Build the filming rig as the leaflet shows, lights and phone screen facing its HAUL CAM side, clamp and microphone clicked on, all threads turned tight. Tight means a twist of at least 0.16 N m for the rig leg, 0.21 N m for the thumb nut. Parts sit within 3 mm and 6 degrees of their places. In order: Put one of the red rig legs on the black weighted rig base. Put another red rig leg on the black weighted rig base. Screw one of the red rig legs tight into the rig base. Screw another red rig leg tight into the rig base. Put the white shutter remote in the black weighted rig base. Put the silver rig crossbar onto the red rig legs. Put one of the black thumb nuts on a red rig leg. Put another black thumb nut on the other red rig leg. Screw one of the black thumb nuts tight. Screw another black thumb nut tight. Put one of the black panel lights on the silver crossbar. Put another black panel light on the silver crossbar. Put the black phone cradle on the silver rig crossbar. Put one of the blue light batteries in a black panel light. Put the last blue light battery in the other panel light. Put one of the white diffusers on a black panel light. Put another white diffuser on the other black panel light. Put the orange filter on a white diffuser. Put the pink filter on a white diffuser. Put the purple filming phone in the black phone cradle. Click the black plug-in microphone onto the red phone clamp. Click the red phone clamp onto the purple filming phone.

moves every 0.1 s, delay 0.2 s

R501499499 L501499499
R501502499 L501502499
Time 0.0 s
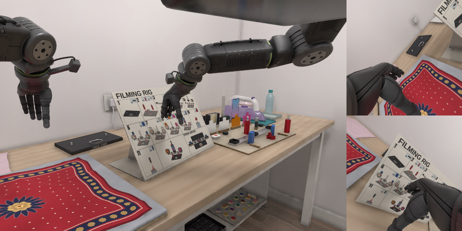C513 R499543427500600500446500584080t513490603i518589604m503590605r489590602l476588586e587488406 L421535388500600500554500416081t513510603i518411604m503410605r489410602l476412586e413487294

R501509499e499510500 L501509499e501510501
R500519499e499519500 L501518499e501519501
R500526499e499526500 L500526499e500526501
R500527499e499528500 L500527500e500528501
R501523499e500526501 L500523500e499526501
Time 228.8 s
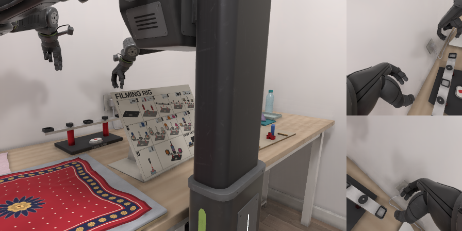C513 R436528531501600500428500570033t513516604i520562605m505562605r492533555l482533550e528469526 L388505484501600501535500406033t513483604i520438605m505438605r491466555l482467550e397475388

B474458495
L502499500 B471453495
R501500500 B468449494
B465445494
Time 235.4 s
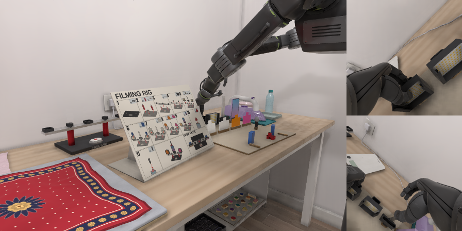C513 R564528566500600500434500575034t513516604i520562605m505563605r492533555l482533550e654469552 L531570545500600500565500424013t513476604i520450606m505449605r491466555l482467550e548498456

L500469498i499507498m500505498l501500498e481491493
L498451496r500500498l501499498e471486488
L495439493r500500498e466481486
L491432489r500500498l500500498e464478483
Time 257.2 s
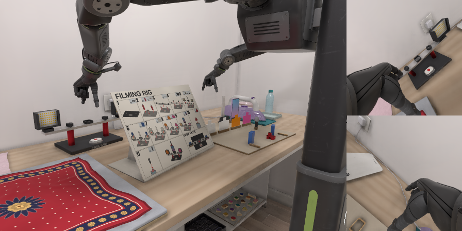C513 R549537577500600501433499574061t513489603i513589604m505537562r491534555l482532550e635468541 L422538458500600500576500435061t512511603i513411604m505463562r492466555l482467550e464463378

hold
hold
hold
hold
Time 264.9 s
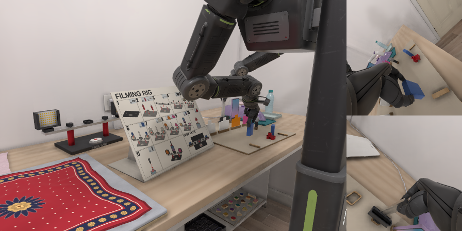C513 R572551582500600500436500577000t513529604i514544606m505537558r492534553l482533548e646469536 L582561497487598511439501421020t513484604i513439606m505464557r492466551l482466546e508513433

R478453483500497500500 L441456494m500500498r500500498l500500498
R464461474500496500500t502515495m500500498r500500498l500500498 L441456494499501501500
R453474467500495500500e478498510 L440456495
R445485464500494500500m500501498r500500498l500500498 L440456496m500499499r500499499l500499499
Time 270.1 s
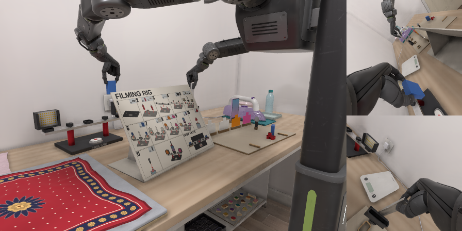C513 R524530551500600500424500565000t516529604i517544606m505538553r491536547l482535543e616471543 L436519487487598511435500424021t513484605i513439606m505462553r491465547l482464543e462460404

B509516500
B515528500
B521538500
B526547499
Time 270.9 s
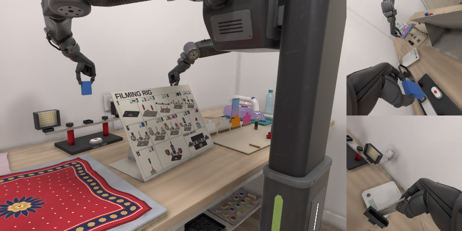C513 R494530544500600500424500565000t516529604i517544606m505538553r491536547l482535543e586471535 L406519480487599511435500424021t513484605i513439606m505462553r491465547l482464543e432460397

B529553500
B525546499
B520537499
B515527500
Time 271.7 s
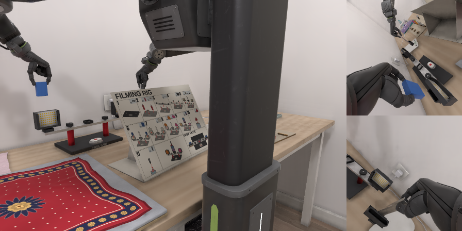C513 R461530536500600500424500565000t516529604i517544606m505538553r491536547l482535543e555470527 L373519472487599511435500424021t513484605i513439606m505462553r491465547l482464543e399459389

hold
hold
R493497487 L497513498
R488493475 L497525497501500499500
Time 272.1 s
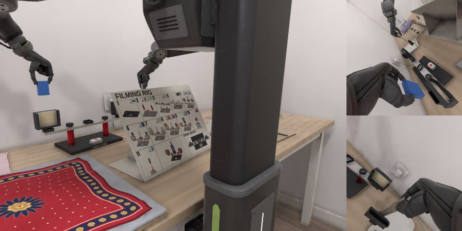C513 R462530536500600500424500565000t516529604i517544606m505538553r491536547l482535543e554471527 L374518472487598511435500424021t513484605i513439606m505462553r491465547l482464543e399460389

R482489460 L497533497
R476487450501500501500 L497532497
R471486445e460505495 L498522498
R466485445501500501500e453501493 L499512498
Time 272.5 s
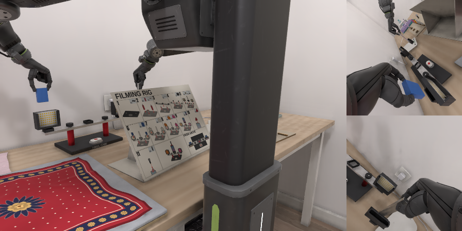C513 R456528526500600500424500565000t516529604i517544606m505538553r491536547l482535543e548472526 L372527472488599512435501424021t513484605i513439606m505462553r491465547l482464543e400465391

R460484450e444488492
R453484458501500501500e438478489
R446485469e437479484
R441486480e441485479
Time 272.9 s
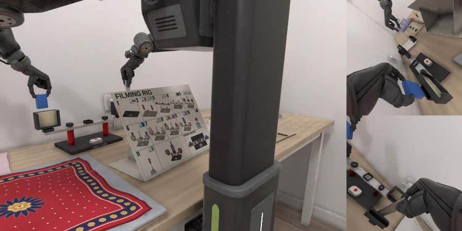C513 R443523509499600501424498565000t516529604i517544606m505538553r491536547l482535543e532470524 L372531472488599512435501424021t513484605i513439606m505462553r491465547l482464543e401467392

R438486489e444491474
R437487494501500502500e446494470
R437488496
R439491497
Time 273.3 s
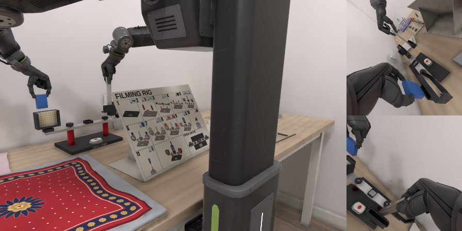C513 R423519504499600502424498565000t516529604i517544606m505538553r491536547l482535543e512465516 L372531472488598512435501424021t513484605i513439606m505462553r491465547l481464543e401467392

R449498498
R463504498
R480506499
R492503501
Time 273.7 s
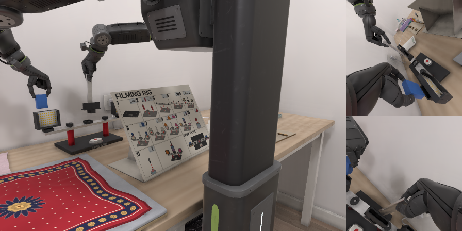C513 R405518503498600502424497565000t516529604i517544606m505538553r491536547l482535543e498465505 L371531471488599512435501424021t513484605i513439606m505462553r491465547l482464543e401467392

hold
hold
hold
hold
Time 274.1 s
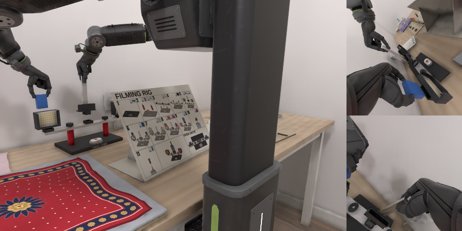C513 R402519503497600502424496565000t516529604i517544606m505538553r491536547l482535543e496466502 L372531472488598512435501424021t513484605i513439606m505462553r491465547l482464543e401467392

Rt503515494
hold
L503498501
R503499500
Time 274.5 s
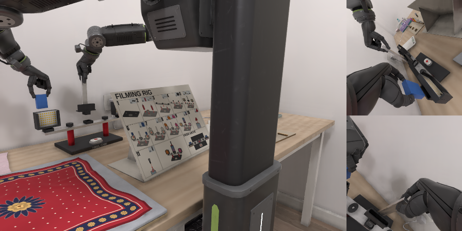C513 R402519503497600503424496565000t516529604i517544606m505538553r491536547l482535543e496466502 L372531471488599512435501424021t513484605i513439606m505462553r491465547l482464543e401467392

hold
hold
hold
R504507500500499501500
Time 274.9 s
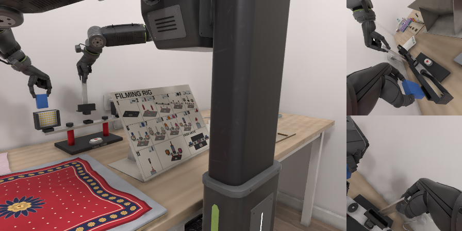C513 R402519503497600503424496565000t516529604i517544606m505538553r491536547l482535543e496466503 L372531472488599512435501424021t513484605i513439606m505462553r491465547l482464543e401467392

R505515500500498501500
R505518500
R504515500
R502511500
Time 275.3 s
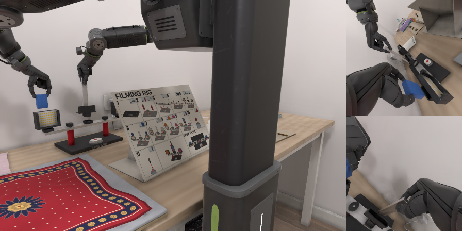C513 R403523503497600502423496564000t516529604i517544606m505538553r491536547l482535543e497468503 L372531472488599512435501424021t513484605i513439606m505462553r491465547l482464543e401467392

R502509499
R502506499 L502499499
hold
hold
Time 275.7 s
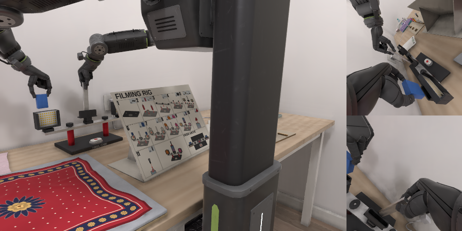C513 R403527503497600502423496564000t516529604i517544606m505538553r491536547l482535543e497470502 L372531472488599512435501424021t513484605i513439606m505462553r491465547l482464543e401467392

hold
R501502498 L504510499
R500504496t501511496i499488495 L505520498
R500504496501499500500t500504499i499496499 L505525498
Rt501500500i501501500 L504522498
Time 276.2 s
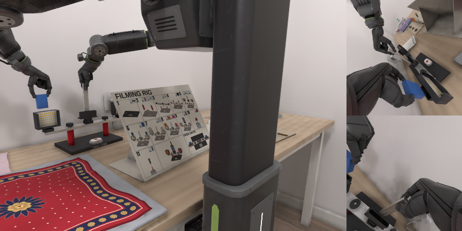C513 R403528503496600502423496564000t516529604i516544606m505538553r491536547l482535543e497471502 L372532472488598512435501424021t513484605i513439606m505462553r491465547l482464543e401468392

R501501499t501499500 L503517499500500500500
Rt501498500i502502500 L503513500e504506510
Ri501504500
Rt500496500i500510500m500500501r500499501l500499501 L502503500
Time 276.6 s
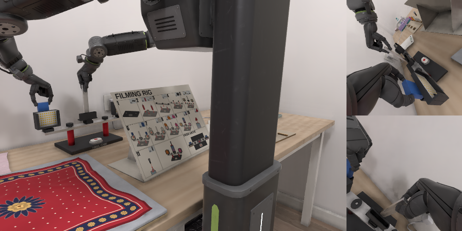C513 R402529502496600503423495563002t516526605i516544606m505538553r491536547l482535543e496471501 L373540471488599512435501424021t513484605i513439606m505462553r491465547l482464543e402472394

Rt498491499i499518498m500499505r500499504
R502496500t497493500i497513498m500500505r500499503l500499502
R503483500t497498500i497506499m500500505r501498503l501499505
R506470502t499502501i498500501m500500505r501498503l501499504e502484509
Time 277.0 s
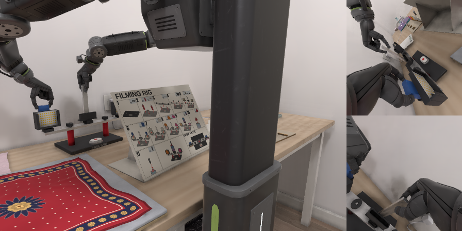C513 R402529502496600503423495563014t515519604i516556605m505537556r491535550l481534544e496471501 L373542471488599512435501424021t513484605i513439606m505462553r491465547l482464543e402472395

R519466508499500500500e515480522
R535473516499500499500t500502500r500500502l500500501
R551492524i499499500m500500501l500500501
R560509528498500498500r500500501l500500501
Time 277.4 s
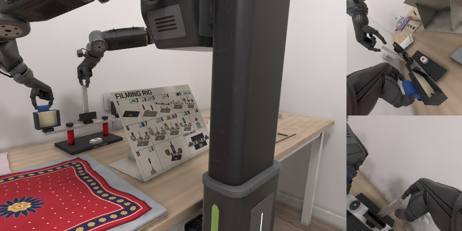C513 R405521503496600503423495563015t513520605i513559606m505537561r492533553l482533548e500466507 L373542471488599512435501424021t513484605i513439606m505462553r491465547l482464543e402472395

R564521530r500501502e553508534
R565526530498501498500l500500501e556508530
R565528530498501498500e556508525
R563527529e554509520
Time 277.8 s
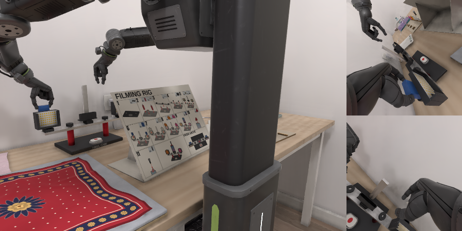C513 R423523512497600502423497563014t513521605i512558606m505537562r492533555l482533549e518467519 L373542472488599512435501424021t513484605i513439606m505462553r491465547l482464543e402472395

R555524525499500498500e548506515
R545519520499500498500
R528512513
R515506506
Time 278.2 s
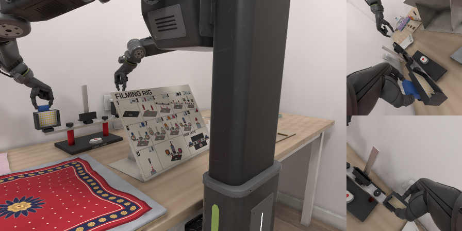C513 R442531522499600501423499564014t513521605i512558606m505537562r492534556l482533550e535470525 L373542471488599512435501424021t513484605i513439606m505462553r491465547l482464543e402472395

hold
hold
hold
hold
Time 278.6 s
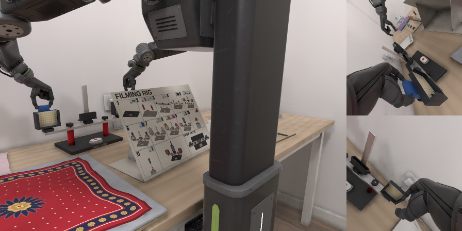C513 R448534524500600500423500564014t513521605i512558606m505537562r492534556l482533550e538470526 L373542471488599512435501424021t513484605i513439606m505462553r491465547l482464543e402472395

L502506499
L502514498
L503517498
L502515499t500488498i501512497
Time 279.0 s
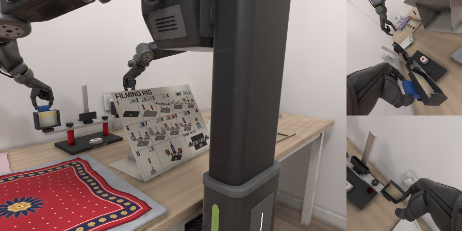C513 R448534524500600500423500564014t513521605i512558606m505537562r492534556l482533550e538470526 L373543471488599512435501424021t513484605i513439606m505462553r491465547l482464543e403473395

L502509499t500496499i500504499
Lt500501500i500499500
Lt500501500i500499500
Lt500502500i500498500
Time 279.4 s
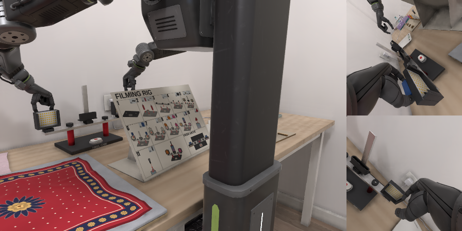C513 R448534524500600500423500564014t513521605i512558606m505537562r492534556l482533550e538470526 L373548471488599512435501424023t513485604i513438606m505462553r491465547l482464543e404476397

Lt500502500i500498500
L502497500t500505500i500495500m500500501r500500501l500501501
L502485500t500506500i500493500m500501504r500502503l501502504
L504470500500499500500t500504500i500495500m500500505r500501505l500501503
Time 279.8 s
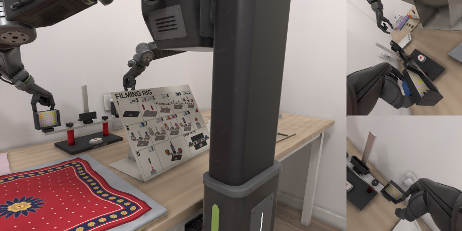C513 R448534524500600500423500564014t513521605i512558606m505537562r492534556l482533550e538470526 L373548471488599512435501424027t513488605i513434606m505462553r491465547l481465543e404476397

L514454500500498500500m500500505r500501503l501501504e489471477
L527447500500497500500m500500505l500501503e488466471
L543449501500495499500m500501504r500500502l501501502e490464468
L555456501500494499500l500500501e493468471
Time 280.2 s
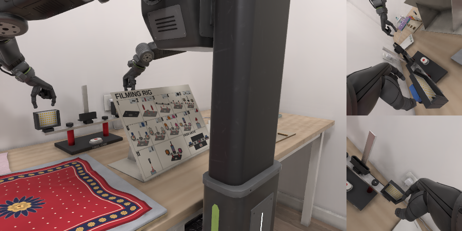C513 R447534524500600500423500564014t513521605i512558606m505537562r492534556l482533550e538470526 L376536472487598512436501423033t513492605i513430606m505462560r491466552l482467548e401468390

L562462502500493499500r500500502l500500502e495470478
L565464503500493499500r500500502
L565465503500493499500
L565464503500493499500r500500502
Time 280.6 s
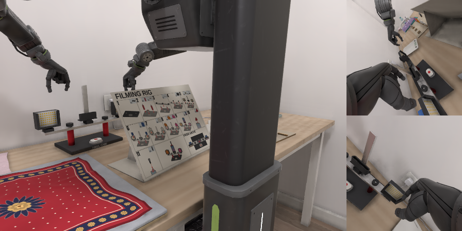C513 R448534524500600500423500564014t513521605i512558606m505537562r492534556l482533550e538470526 L394522472486598510442500418033t513492605i513430606m505463562r491466554l482467550e398457381

L565465502500493499500r500500501
L563466502500493499500
L555471502500494499500e501477508
L544477502500495499500e502481512
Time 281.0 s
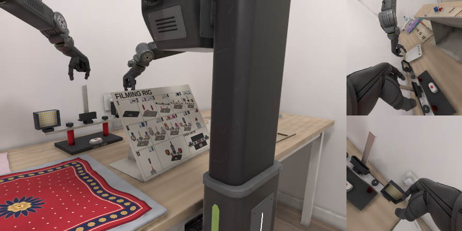C513 R448534524500600500423500564014t513521605i512558606m505537562r492534556l482533550e538470526 L415511473486599509449501414033t513492605i513430606m505463562r491466555l482467550e399448379

L528486501
L515493500
hold
hold
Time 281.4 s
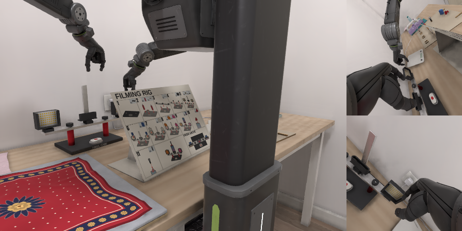C513 R448534524500600500423500564014t513521605i512558606m505537562r492534556l482533550e538470526 L426505474486599509453501412033t513492605i513430606m505463562r491466555l482467550e399443381

hold
hold
hold
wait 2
L500500499
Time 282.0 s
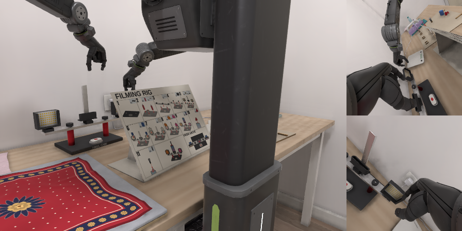C513 R448534524500600500423500564014t513521605i512558606m505537562r492534556l482533550e538470526 L426505474486599509453501412033t513492605i513430606m505463562r491466555l482467550e399443381

hold
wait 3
B498496499
B495488497
B491478495
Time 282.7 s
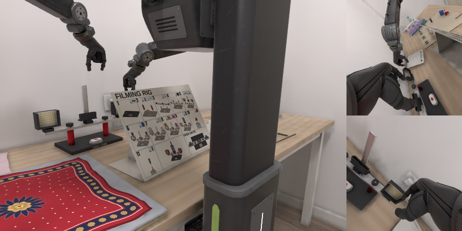C513 R448534524500600500423500564014t513521605i512558606m505537562r492534556l482533550e538470526 L426505474486599509453501412033t513492605i513430606m505463562r491466555l482467550e399443382

B487470493
L507498502 B483462491
B480454489
B478448488
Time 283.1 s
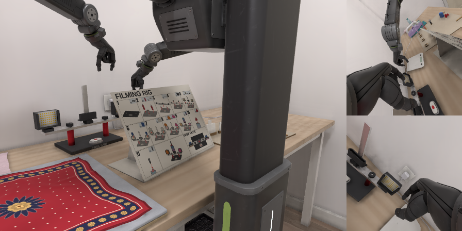C513 R462534530500600500424500565014t513521605i512558606m505537562r492534556l482533550e553470530 L440505480486599509451501413033t513492605i513430606m505463562r491466555l482467550e411443388

B475443487
B473439486
B472436485
B471434484
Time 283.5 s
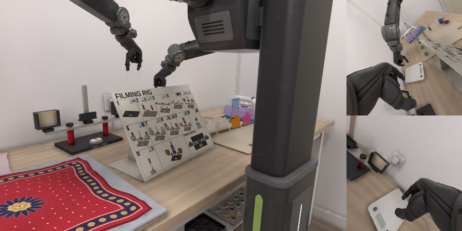C513 R491534540500600500427500568014t513521605i512558606m505537562r492534556l482533550e581470537 L466505491487599509448501415033t513492605i513430606m505463562r491466555l482467550e434443401

B471433484
B471434485
B472437485
B474440486
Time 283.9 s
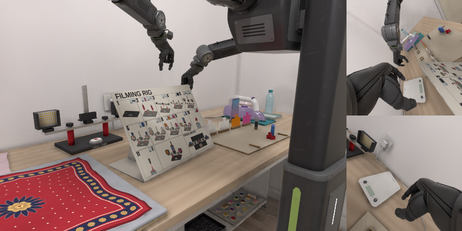C513 R526534552500600500430500571014t513521605i512558606m505537562r492534556l482533550e616470544 L500505504487599510444501417033t513492605i513430606m505463562r491466555l482467550e463443414

B476444487
B478450488
B481457489
B485464491
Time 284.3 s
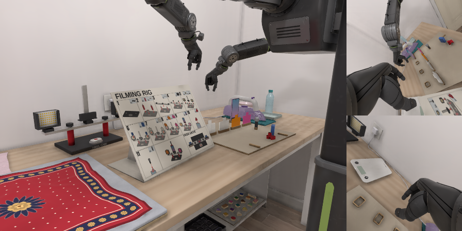C513 R556534560500600500433500574014t513521605i512558606m505537562r492534556l482533550e645470549 L528505513487599510441501419033t513492605i513430606m505463562r491466555l482467550e488443425

B488472494
B492481496
B496490498
hold
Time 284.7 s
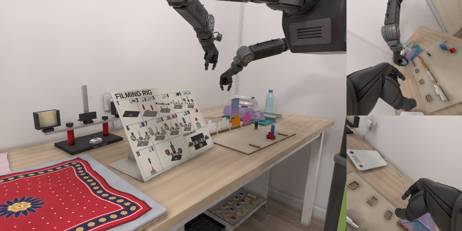C513 R572534564500600500434500575014t513521605i512558606m505537562r492534556l482533550e661470551 L543505518487599511439501420033t513492605i513430606m505463562r491466555l482467550e501443430

hold
hold
hold
hold
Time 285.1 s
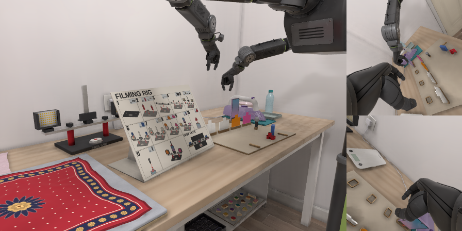C513 R572534564500600500434500575014t513521605i512558606m505537562r492534556l482533550e662470551 L543505518488599511439501420033t513492605i513430606m505463562r491466555l482467550e502443431

hold
hold
hold
L501501498t500501500i500499500
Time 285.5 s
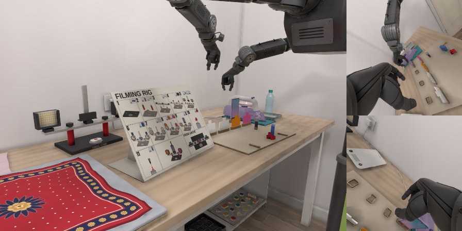C513 R573534564500600500434500575014t513521605i512558606m505537562r492534556l482533550e662470551 L543505518488599511439501421033t513492605i513430606m505463562r491466555l482467550e502443431

L508510495500499500500t500502500i500497500
L517522492500498500500
L527536488500496500500
L534546485500495500500t500501500
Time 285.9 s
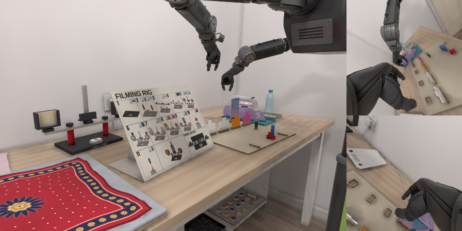C513 R573534564500600500434500575014t513521605i512558606m505537562r492534556l482533550e662470551 L545508517488599510440501420036t513493605i513427606m505463562r491466555l482467550e501444431

L539551484500494500500
L543551486500494500500
L547549491500495501500
L551545497501495501500
